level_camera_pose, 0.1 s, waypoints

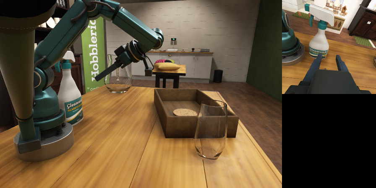R -140 99 602, -79 55 27, 22 -16 96, 42. Camera 282, 0 27 96, 100 -1 0
R465525401421555527522484596042

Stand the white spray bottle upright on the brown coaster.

R454524396415552508509500600042
